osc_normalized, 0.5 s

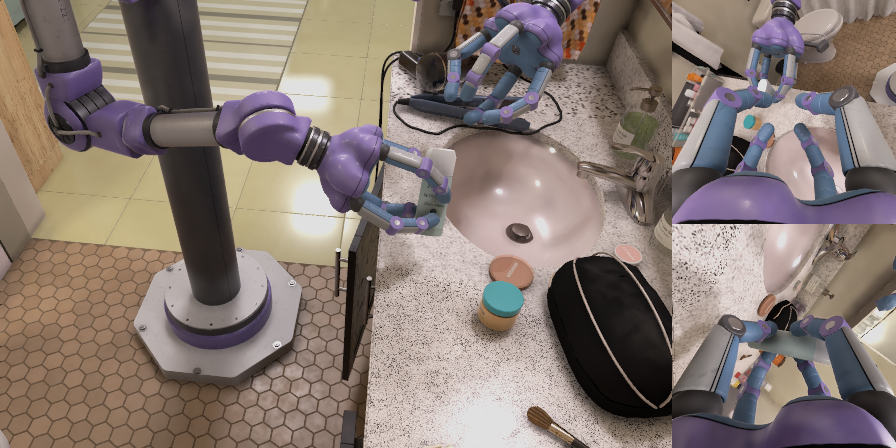R 669 -200 108, 88 28 -38, 43 -12 89, 33, tips 0 -27 178, 26 0 178, 0 26 178, -27 0 178. L 667 -50 199, -29 -81 -51, -95 28 10, 51, tips 0 36 179, 36 0 179, 0 -35 178, -36 0 179. Camera 823 -828 674, -32 64 -70, 89 46 2

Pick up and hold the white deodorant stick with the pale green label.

[-0.073, 0.293, 0.039, -0.168, 0.049, 0.312, 0.81, 0.000, 0.000, 0.000, 0.000, 0.000, 0.000, 0.000, 0.000, 0.000, 0.000, 0.000, 0.000, 0.000, 0.000, 0.000, 0.000, 0.000, 0.000, 0.47, 0.000, 0.000, 0.000, 0.000, 0.000, 0.000, 0.000, 0.000, 0.000, 0.000, 0.000, 0.000]
